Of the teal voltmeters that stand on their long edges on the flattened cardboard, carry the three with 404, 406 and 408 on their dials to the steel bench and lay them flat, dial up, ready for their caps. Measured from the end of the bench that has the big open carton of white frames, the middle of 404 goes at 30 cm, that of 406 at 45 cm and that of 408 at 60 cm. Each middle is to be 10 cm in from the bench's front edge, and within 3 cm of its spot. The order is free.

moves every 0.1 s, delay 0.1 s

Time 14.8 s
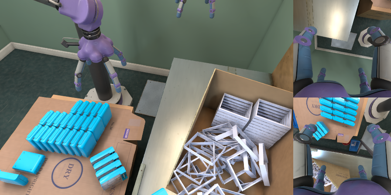C551 R454637393500600500575500566196t500390679i609500679m500609679r391500679 L560614490500600500425500434195t500610679i610500679m500390679r390500679

hold
Rt500498499i503500499m500503499r497500499
Rt500490494i510500495m500510495r490500495
Rt500480488i520500489m500520489r480500489
Rt500477483i524500485m500524485r476500485
Rt500483486i520500487m500520487r480500487
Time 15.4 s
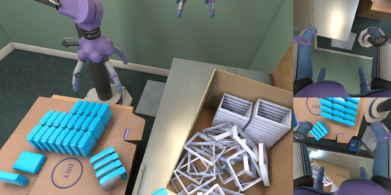C551 R454637393500600500575500566196t500376671i622500673m500622673r378500673 L560614490500600500425500434195t500610679i610500679m500390679r390500679

Rt500490490
Rt500497496
hold
Ri501500499m500501499r499500499
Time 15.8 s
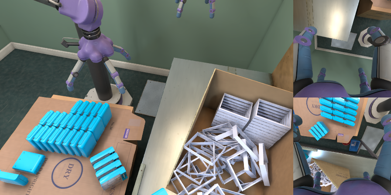C551 R454637393500600500575500566196t500363659i638500662m500638662r362500662 L560614490500600500425500434195t500610679i610500679m500390679r390500679

hold
R501501501501499499500
R503502502502498498500
R505502503503497497500
R507503504504496496500
R509504505505495494500
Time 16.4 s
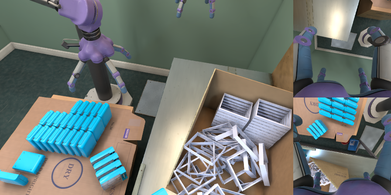C551 R455638394502600503573497568196t500364659i638500662m500638662r362500662 L560614490500600500425500434195t500610679i610500679m500390679r390500679

R511504506505494492500
R514504507506494491500
R516504508507493489500
R518504507507492487500
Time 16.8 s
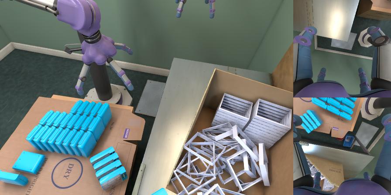C551 R460639397512599511567484573196t500364659i638500662m500638662r362500662 L560614490500600500425500434195t500610679i610500679m500390679r390500679

R520503507507491485500
R522501507507492484500
R524500506507492482500
R525498504506492479500
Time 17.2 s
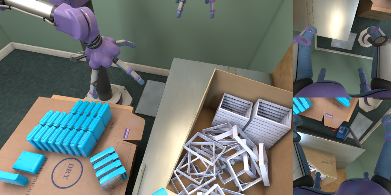C551 R469640401529593523552465578196t500364659i638500662m500638662r362500662 L560614490500600500425500434195t500610679i610500679m500390679r390500679

R527496502505493477500
R528494500504494476500
R528492496503496475500
R528491491502498474500
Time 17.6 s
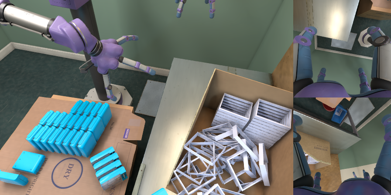C551 R480638402552578534529446579196t500364659i638500662m500638662r362500662 L560614490500600500425500434195t500610679i610500679m500390679r390500679

R527490487501500473500
R526489482499503473500
R524490477497506474500
R520492471496509475500
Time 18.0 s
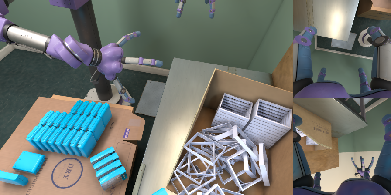C551 R492633398577554535507439579196t500364659i638500662m500638662r362500662 L560614490500600500425500434195t500610679i610500679m500390679r390500679

R516495466495511476500
R512499461494514478500
R508503458493516481500
R503507454492519484500
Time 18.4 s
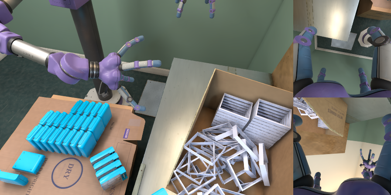C551 R499629384594527520498445583196t500364659i638500662m500638662r362500662 L560614490500600500425500434195t500610679i610500679m500390679r390500679

R499510451490520488500
R495512448488521492500
R492513447486521496500
R489514447485522500500
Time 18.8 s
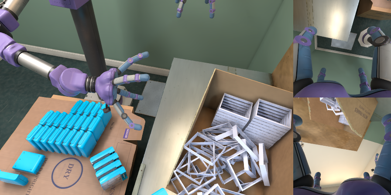C551 R499632363599511492512457589196t500364659i638500662m500638662r362500662 L560614490500600500425500434195t500610679i610500679m500390679r390500679

R486515448485521504500
R484517450485520507500
R481519452485520509500
R480522456487519512500
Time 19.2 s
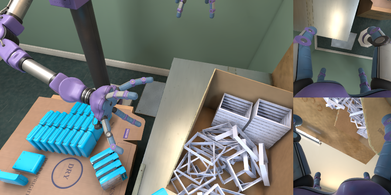C551 R493638340592510462539478589196t500364659i638500662m500638662r362500662 L560614490500600500425500434195t500610679i610500679m500390679r390500679

R479525461489517514500
R478527466491515516500
R478531471493513518500
R479532475495511518500
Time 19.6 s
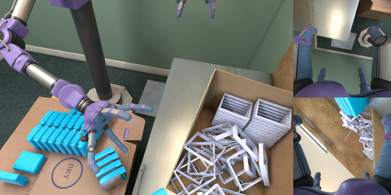C551 R483649323578518440561502580196t500364659i638500662m500638662r362500662 L560614490500600500425500434195t500610679i610500679m500390679r390500679

R479534480497509519500
R480533485498508519500
R481534490499506519500
R483534494500504518500
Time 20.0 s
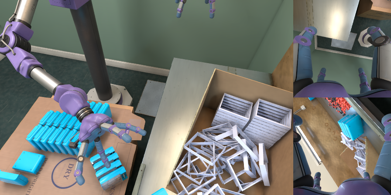C551 R474663314563533430567524571196t500364659i638500662m500638662r362500662 L560614490500600500425500434195t500610679i610500679m500390679r390500679

R484533498502502518500
R486531500503500517500
R488529503503499516500
R490528505503498515500
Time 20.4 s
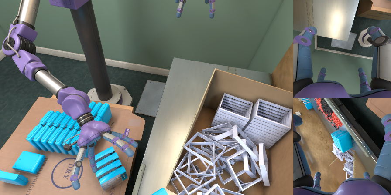C551 R466677313550549429560539569196t500364659i638500662m500638662r362500662 L560614490500600500425500434195t500610679i610500679m500390679r390500679

R491525506503498514500
R492523507504497512500
R493521507504497511500
R494519507504497509500
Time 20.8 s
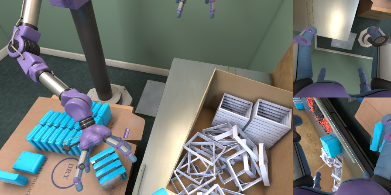C551 R462689315542561433549547573196t500364659i638500662m500638662r362500662 L560614490500600500425500434195t500610679i610500679m500390679r390500679

R496516507503497508500
R497513507503497507500
R498510506503497506500
R498508505502498504500
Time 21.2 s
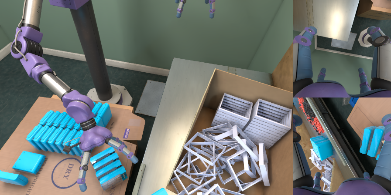C551 R460696319537569437539549578196t500364659i638500662m500638662r362500662 L560614490500600500425500434195t500610679i610500679m500390679r390500679

R498506503501499503500
R499504502501499502500
hold
hold
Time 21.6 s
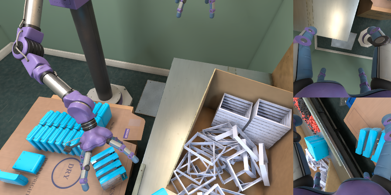C551 R459699320535572440535550580196t500364659i638500662m500638662r362500662 L560614490500600500425500434195t500610679i610500679m500390679r390500679

hold
R501504497t500510510i488500507m500488507r512500507
R503508494501500500500t500512511i487500508m500487508r513500508
R506514491i488500507m500488507r512500507
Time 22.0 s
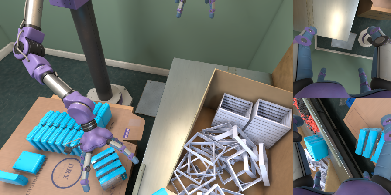C551 R460700319535572440535549580196t500368664i633500665m500633665r367500665 L560614490500600500425500434195t500610679i610500679m500390679r390500679

R508519489501500500500t500502500i495500502m500495502r505500502
R508524488501500501500t500502501i497500501m500497501r503500501
R508525487501499501500t500503501i490500505m500490505r510500505
R508526488t500510505i480500509m500480509r520500509
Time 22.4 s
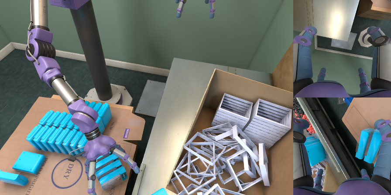C551 R463708315535574442534547581196t500375668i624500669m500624669r376500669 L560614490500600500425500434195t500610679i610500679m500390679r390500679

R507524490t500517507i469500511m500469511r531500511
R505519493500501501500t500496498i506500497m500506497r494500497
R502513496t500492497i517500493m500517493r483500493
R501507498500500500500i522500491
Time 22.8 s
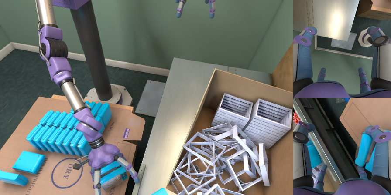C551 R465717311535574443533547582196t500383672i609500676m500609677r391500677 L560614490500600500425500434195t500610679i610500679m500390679r390500679

hold
hold
Ri501500500
hold
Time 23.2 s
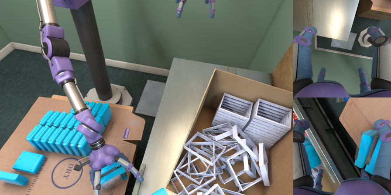C551 R465718311535574443533547582196t500376670i624500670m500624670r376500670 L560614490500600500425500434195t500610679i610500679m500390679r390500679

Ri496500504m500496504
Ri487500506m500487506
Ri487500506
Ri487500505m500487505
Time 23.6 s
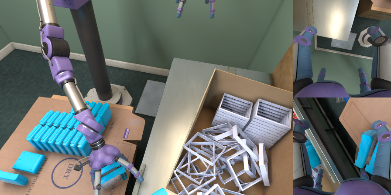C551 R465718311535574443533547582196t500376670i618500674m500617674r376500670 L560614490500600500425500434195t500610679i610500679m500390679r390500679

Ri487500505m500487505
Ri487500504m500487504
Ri486500504m500486504
Ri486500503m500486503
